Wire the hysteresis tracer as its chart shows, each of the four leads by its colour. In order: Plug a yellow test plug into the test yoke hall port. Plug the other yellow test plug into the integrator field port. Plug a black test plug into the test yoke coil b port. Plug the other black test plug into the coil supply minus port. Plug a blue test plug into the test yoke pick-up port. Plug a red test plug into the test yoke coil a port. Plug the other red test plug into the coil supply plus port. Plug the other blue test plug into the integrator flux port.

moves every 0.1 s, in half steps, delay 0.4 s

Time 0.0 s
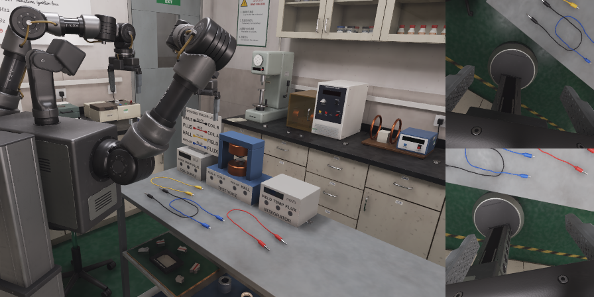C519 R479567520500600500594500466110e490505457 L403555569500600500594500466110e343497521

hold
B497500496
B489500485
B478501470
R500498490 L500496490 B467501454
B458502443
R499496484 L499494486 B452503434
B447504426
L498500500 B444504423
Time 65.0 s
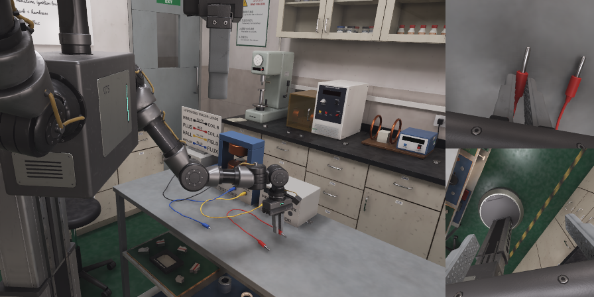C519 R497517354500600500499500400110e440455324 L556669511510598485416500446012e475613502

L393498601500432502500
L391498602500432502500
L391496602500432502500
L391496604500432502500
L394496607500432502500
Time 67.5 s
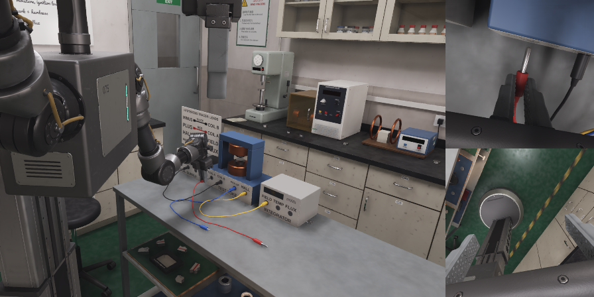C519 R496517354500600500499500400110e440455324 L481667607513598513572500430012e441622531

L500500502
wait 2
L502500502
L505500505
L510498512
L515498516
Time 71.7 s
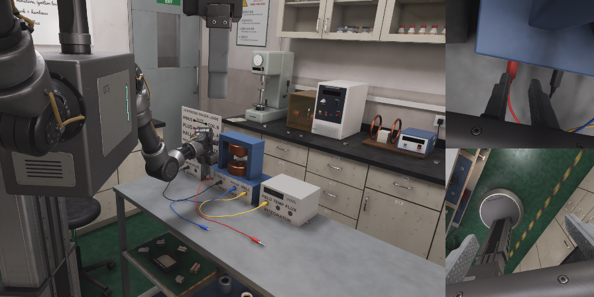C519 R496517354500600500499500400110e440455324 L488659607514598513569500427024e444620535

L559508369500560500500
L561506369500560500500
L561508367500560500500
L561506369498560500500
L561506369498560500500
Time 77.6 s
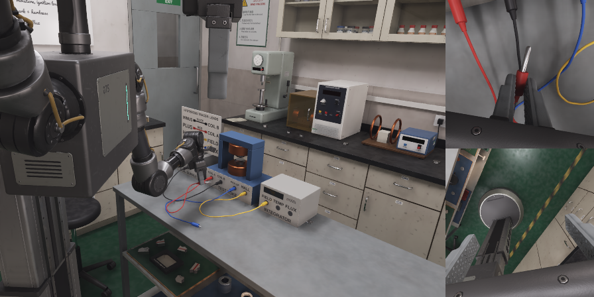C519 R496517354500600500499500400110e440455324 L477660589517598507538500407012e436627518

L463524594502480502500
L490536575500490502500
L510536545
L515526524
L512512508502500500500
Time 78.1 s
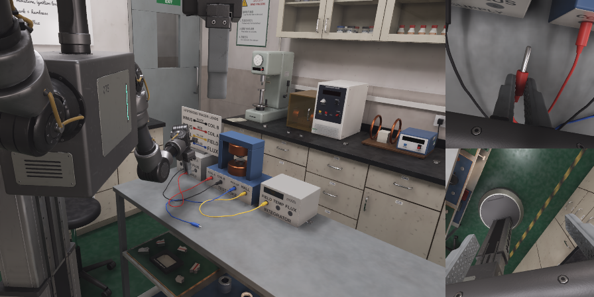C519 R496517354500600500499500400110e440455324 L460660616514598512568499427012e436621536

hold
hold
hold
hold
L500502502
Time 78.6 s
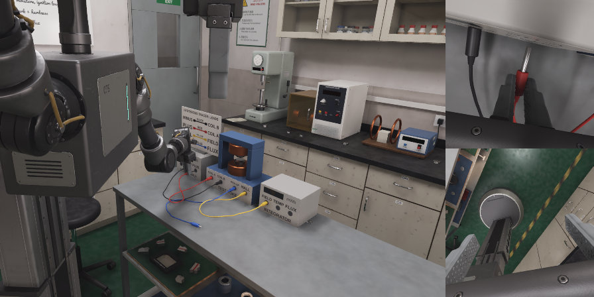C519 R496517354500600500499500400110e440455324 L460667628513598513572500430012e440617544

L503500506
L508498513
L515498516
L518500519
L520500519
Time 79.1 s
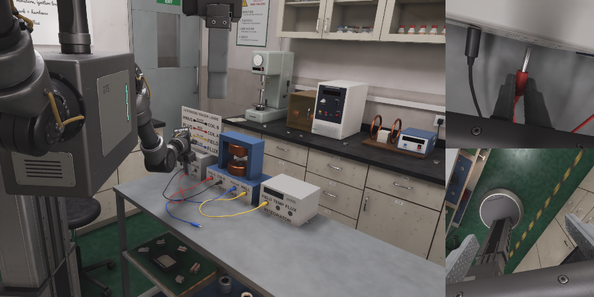C519 R496517354500600500499500400110e440455324 L460667628513598513572500430012e440617544

L520500519
L522500520
L524500522
L525500526
R503500504 L522500520
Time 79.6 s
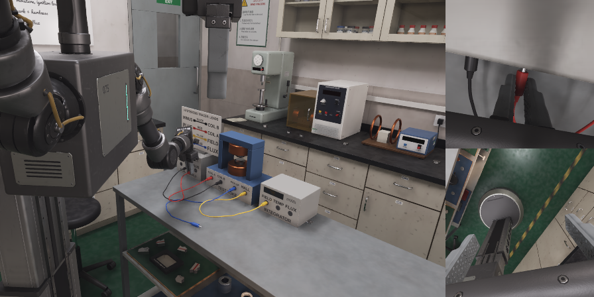C519 R496517354500600500499500400110e441455324 L463666631513598513572500430012e442614548

hold
hold
hold
hold
L507500505
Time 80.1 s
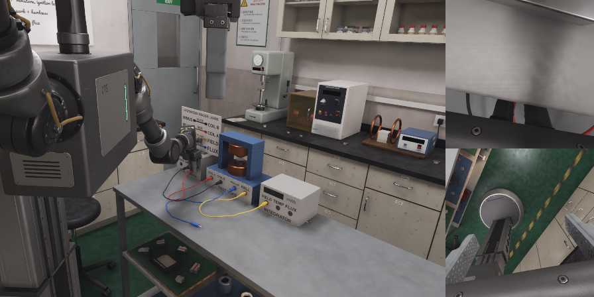C519 R496517354500600500499500400110e441455324 L466666634512599512572500430012e444611552

L502500500
R507500505 L500500498
hold
R502500498 L500500498
hold
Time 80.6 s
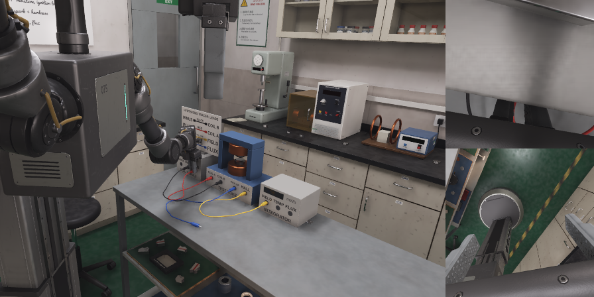C519 R495517353500600500499500400110e440455323 L466666634512599512572500431012e444611552

hold
L502500498500500498512
hold
hold
hold
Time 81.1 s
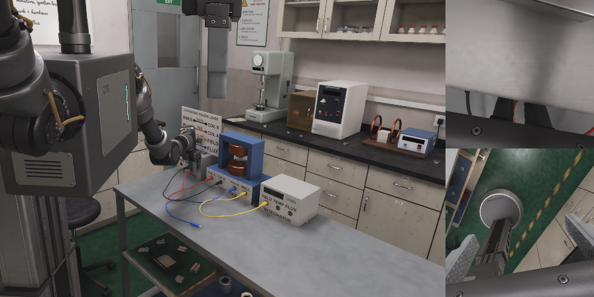C519 R496517354500600500498500400110e440455324 L466666634513598513572500430012e444612551

L498492498
L495480497
L486460488508500499500
L473440475519500494500
L458434459531500492500
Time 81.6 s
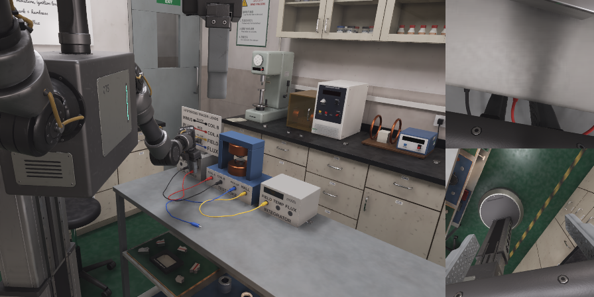C519 R496517354500600500499500400110e440455324 L466666634513598513572500430024e444612551

L446440449541500488500
L441456446537500491500
L445468447528500495500
L458478461516500499500
R501500504 L471488475
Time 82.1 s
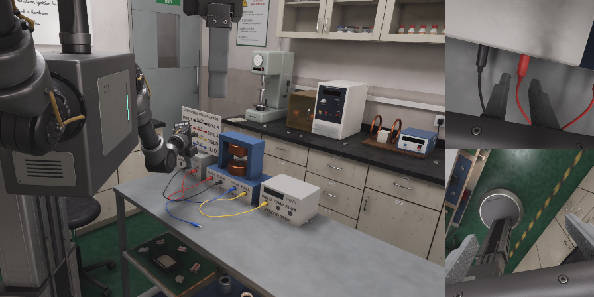C519 R496517354500600500499500400110e440455324 L460655628517595527572507431024e439621536

L481496487502500502500
hold
L497500496
hold
hold
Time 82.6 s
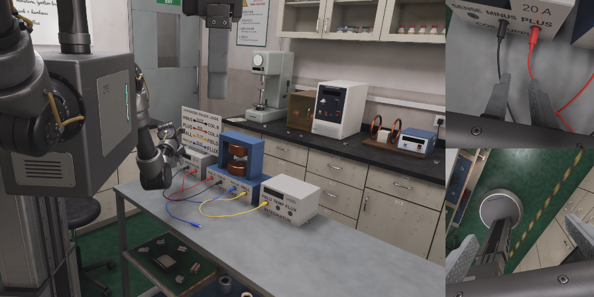C519 R496517354500600500499500400110e440455324 L450648619521588543572516433024e441625522

hold
L500500502500496498500
L500498502501490494500
L501496504500480488500
L501494504498468480500
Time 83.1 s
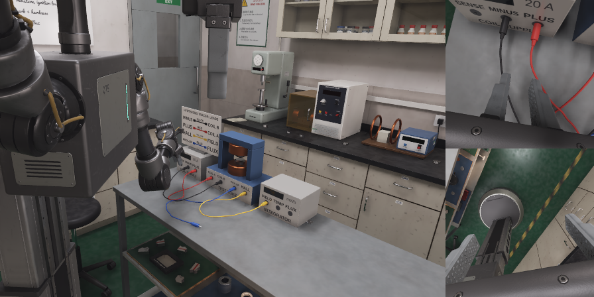C519 R496517354500600500499500400110e440455324 L448648618520588543572517433024e440625521

L499490506497456474500
L499490504498446466500
L497490505495434460500
L496492503494426454500
L492494499491416449500e548486487
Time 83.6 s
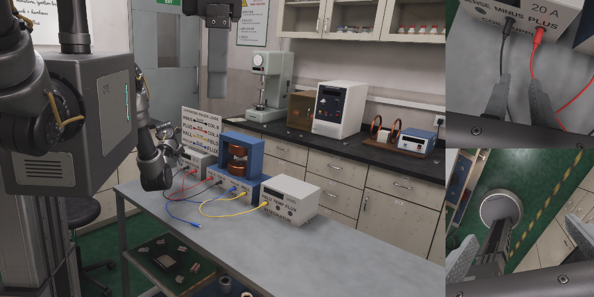C519 R496517354500600500499500400110e440455324 L449648619521587545581511442024e442625521

L490500492487408441500e560482483
L487504484484400438500e560480481
L485510476484394434500e568472481
L486516466481390430500e570468481
L486524456477384429500e572466483
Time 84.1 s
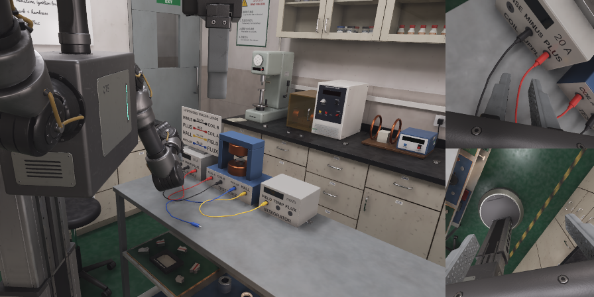C519 R496517354500600500499500400110e440455324 L448645619523581554597477494024e454622519

L491532441474380427500e570458481
L495538430472380428500e569454479
L502544414468376429500e571450477
L511544404467376433500e567444479
L523546392464378438500e567440479
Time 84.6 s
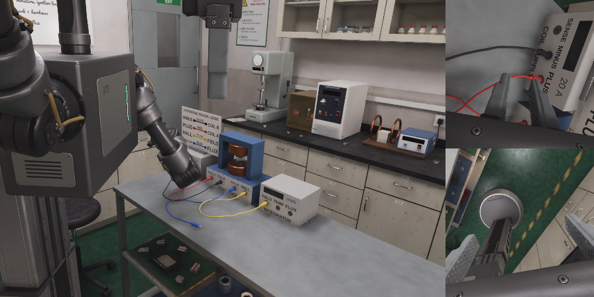C519 R496517354500600500499500400110e440455324 L444648613516579560539439569024e471614515

L531544384463382442500e566438484
L541538379462384448500e560436483
L547534371459386455500e558434481
L552526372458394461500e550436485
L558518371459398467500e546434485
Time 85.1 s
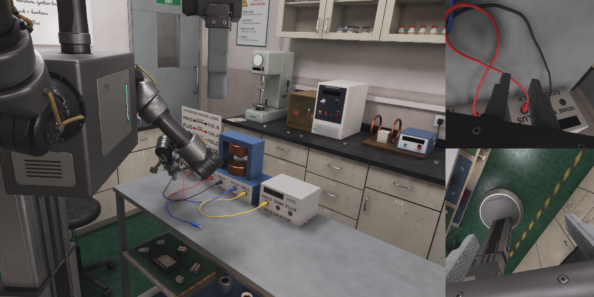C519 R496517354500600500499500400110e440455324 L446658592507587550429469564024e487602509

L559510377460406473500e541436488
L560502383460416479500e535442490
L557496392462426483500e529444495
L553492403465436486500e525452493
L546490416470446489500
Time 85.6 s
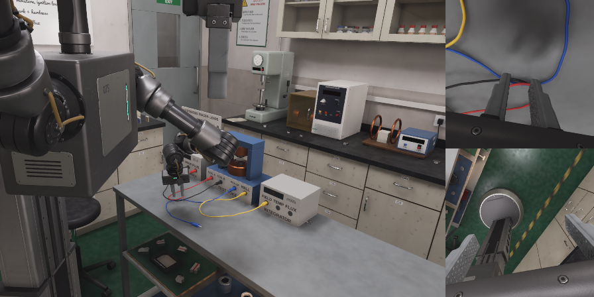C519 R496517354500600500499500400110e440455324 L457665561506597525403512480024e500586504

L538488432472454493500
L531488446477464496500
L523490461484476499500
L514494477490486500500
L506498489
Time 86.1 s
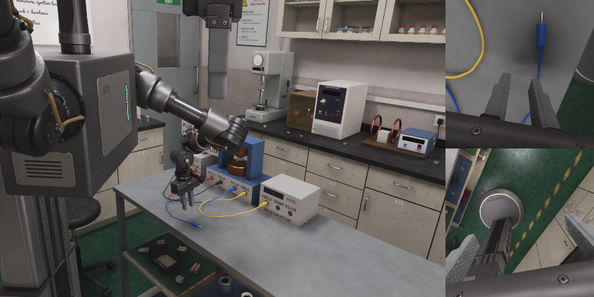C519 R496517354500600500499500400110e440455324 L471664534513599499438508422024e508572500

hold
hold
hold
L502524500
L507548495
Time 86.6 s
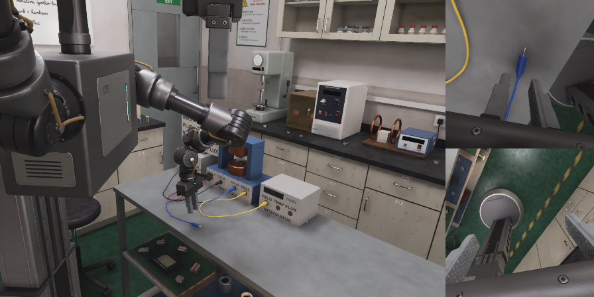C519 R496517354500600500499500400110e440455324 L475663527515599491451500413024e509569500

L508564490
L510562490
L507550495
L506532497
L502514500
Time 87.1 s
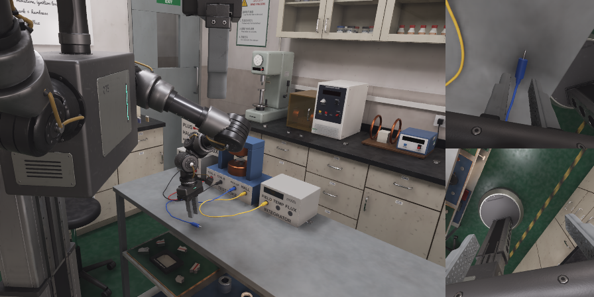C519 R496517354500600500499500400110e440455324 L476669526515598491451499413024e508572497

hold
hold
L498500500500500500476
hold
hold
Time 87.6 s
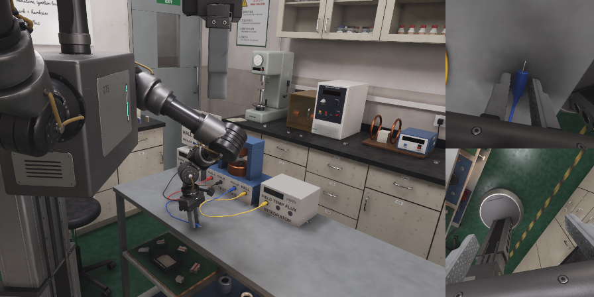C519 R496517354500600500499500400110e440455324 L477678525515598491451500413024e504579491

hold
L500498500
hold
hold
hold
L500482500
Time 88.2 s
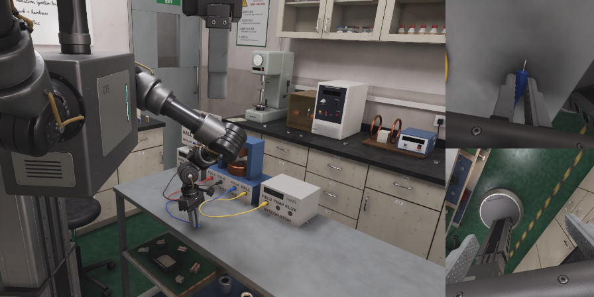C519 R496517354500600500499500400110e440455324 L477678525515598491451500413012e504579491

L500462500500506500500
L500430500500530500500e526452530
L502410500500556500500e538420554
L510408498500580498500e540408550
L518424497498592500500e533400537
L532448496498598500500e525414503
